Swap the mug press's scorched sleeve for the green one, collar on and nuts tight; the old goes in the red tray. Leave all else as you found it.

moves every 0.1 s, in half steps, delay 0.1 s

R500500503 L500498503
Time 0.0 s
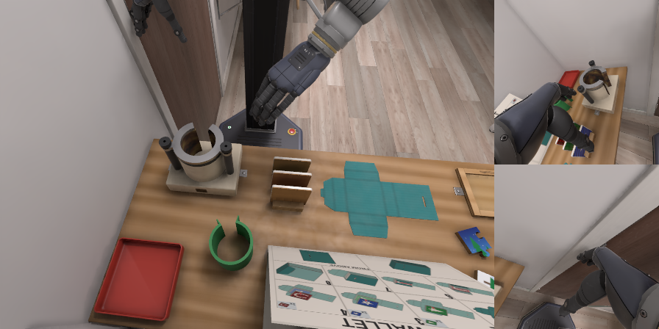C560 R443592395498600495404500528096t515488623i521606624m504606625r487607622l472604602e508561457 L512602347485599502580511559096t515512623i521394624m504394625r487393622l472396602e559585426

Lt500501499i500498499
Lt500508497i500491496m500495498r500498499
Lt499515492i500484491m500490494r500492495l499495497
L499500501t501520487i500478485m500481487r500485490l499489492
Lt500517486m500481486r500483488l498482484
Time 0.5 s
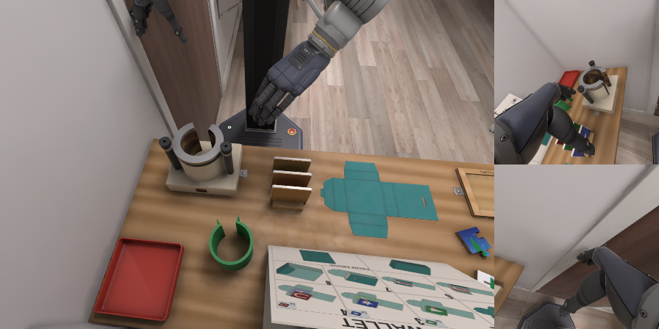C560 R443592396498600495404500528096t515488623i521606624m504606625r487607622l472604602e508561457 L512602347485599502580510559096t515519620i521389622m504389623r487391620l472395602e559585426

Li500489489l499486487
Li500495494m500493494r500492494
Lr500494495l499496495
Ll499497496
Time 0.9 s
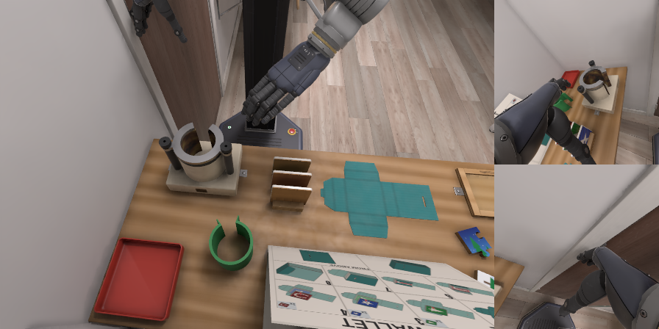C560 R443592396498600495404500528096t515488623i521606624m504606625r487607622l472604602e508561457 L512602347485599502580510559096t515536607i521371608m504371609r487374608l470378587e559585426

hold
Ri501500500r500489501l500498501
Ri502500500m501500500r500458494l502476507
Rm502500500r502436467l506446496
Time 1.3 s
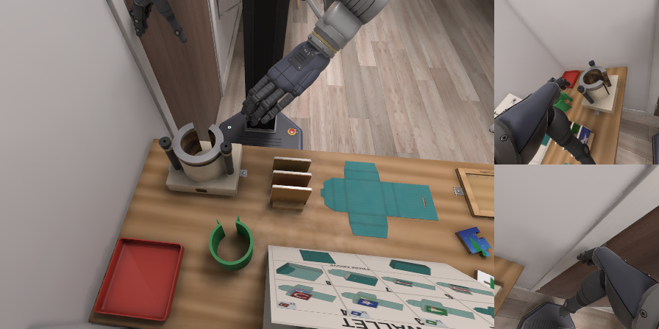C560 R443592396498600495404500528096t515488623i521606624m504606625r487605622l472604603e508561457 L512602347485599502580510559096t515536606i521370607m504369608r487370605l470376585e559585426

Rr503448447l507438468
Ri501500500r502475456l504461454
Rl502488462
hold
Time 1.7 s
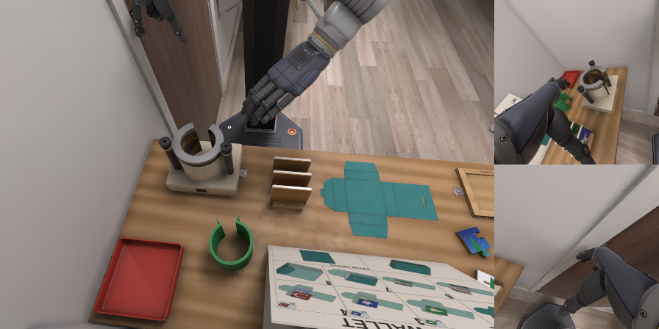C560 R443592396498600495404500528096t515488623i523606624m506606625r490539575l478538577e508561457 L512602347485599502580510559096t515536606i521370607m504369608r487369605l470376585e559585426

Rt500501500i500499500m500499500r500501495l501501494 Li500501501m500501501r500501501l500501501
R499498501t500509501i500488501m500491500l500500498 L500498503t500493507i500509508m500509508r500509508l502509509
R499496501t500511501i500485501m500488500 L500496503t500488510i500512510m500512510r500512510l502511511
Rt500515501i500487500m500488500 Li500512510m500513510r500512509l501512510
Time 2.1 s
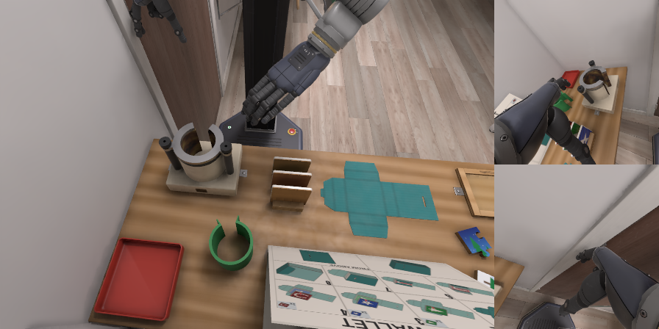C560 R443592395498600495404500528092t515493624i524598625m506601625r490540567l479539560e508561456 L512602347485599502580510559096t515533610i521375611m504374612r487374609l471383592e559585426

R500498503t500513500i500489500m500488500 Lt500491506i500513509m500513509r500513508l500511508
Rt500513500i500488500m500488500 Lt500495503i500513508m500513508r500512508l500513508
Rt500514500i500487500m501488500 Lt500496502i500515507m500513505r500512506l500511506
Rt500513500i500489500m501488500 Lt500496502i500515504m500513502r500512503l500511505
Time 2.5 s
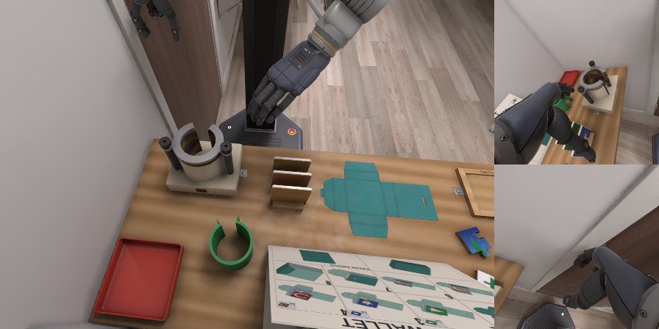C560 R443591396498600495404500528063t515507624i524584625m506588625r490540566l478539560e508561456 L512601347485599503580510559096t515522618i521388621m504388623r487388619l472398604e559585426

Ri500495500m500490500 Lt500494503i500512502m500512501r500513501l500512503
Rt500502500i500497500m500495500 Lt500492504i500511500m500513500r500512500l500512502
Rt500498500i500499500m500499500 L500496503t500490504i500510499m500512500r500511500l500511500
Rt501508499i500494499m500496499r500500498l501500499 Lt500489503i500511500m500512500r500511500
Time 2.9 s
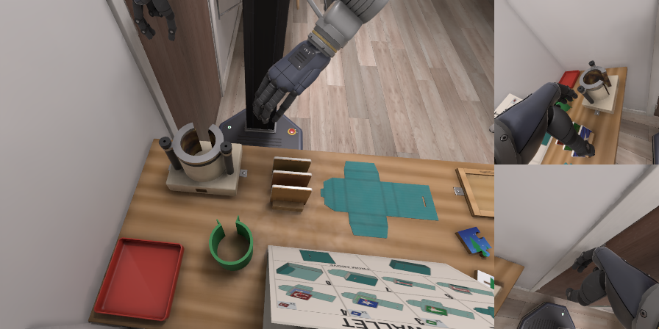C560 R443591396498600495404500528040t515519624i524574625m506575625r490540566l478539560e508561456 L512601347485599502580510559096t515516621i521406626m504404625r487404622l473415610e559585426

Rt500502500i500499500m500498500r500500499l501500500 Lt500490502i500512500m500512500r500512500l500501499
Rt500510499i500495500m500494499r500500499l500500499 Lt500491501i500513500m500512500r500512500l500503500
Rt499498500i500503500m500501500r500500501l500500501 Lt500487500i500511500m500511500r500512500
Ri500502500 Lt500488500i500505500m500505500r500505500
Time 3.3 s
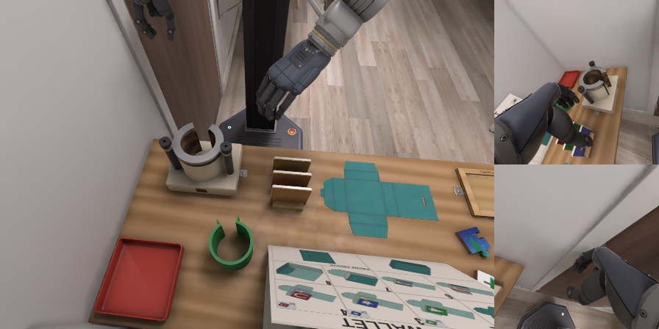C560 R443591396498600495404500528034t515523624i524571625m506572625r490540565l479539559e508561456 L512601347485599503580510559068t515503624i521421625m504420625r487418622l473421609e559585426

Lt500489500i500502500m500504500r500504500
Lt500488500r500502500 B500504494
Lt500488500 B501513484
R503498503 Lt501489499i500507499m500503499 B501523472
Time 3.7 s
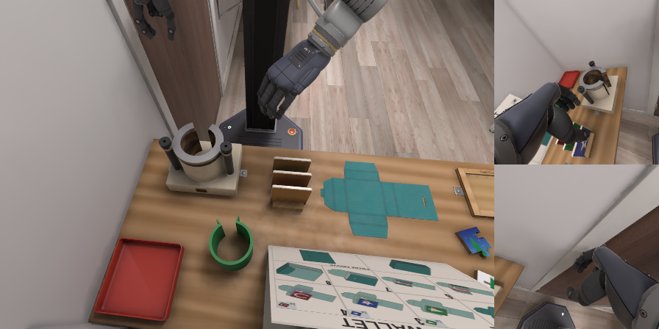C560 R442591396498600495404500529037t515521624i524573625m506574625r490540566l479539560e508561456 L511601347485599503581510558048t515489625i521426625m504426625r487425622l473424609e560585426

Lt500498500i500501500m500499500 B502532460
Lt500493499i500504500m500501500 B503540450
Lt499500500i500497500m500499500 B504548442
B505553435
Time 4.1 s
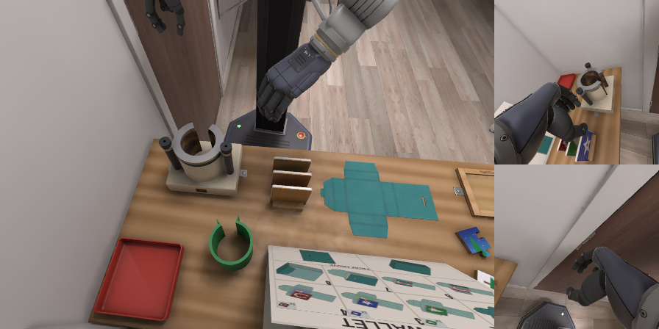C560 R449591402498600495408500540037t515521624i524573625m506574625r490540566l479539560e522561454 L512601345486599504587510548037t515480624i521429625m504427625r487426622l473424609e569585417

Li500497500m500499500 B505556429
B506559426
L499500501 B506560425
B506559426
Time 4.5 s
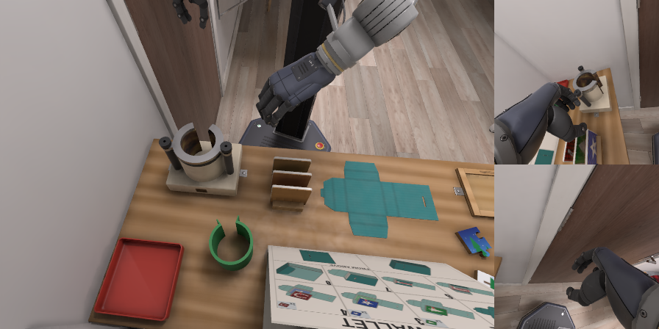C560 R464591410497600496419500559037t515521624i524573625m506574625r490540566l479539560e546561445 L513601341487599507595510529038t515479624i521427625m504427625r487426622l473424609e584585399

B506556430
B505553435
B504547441
B503540449
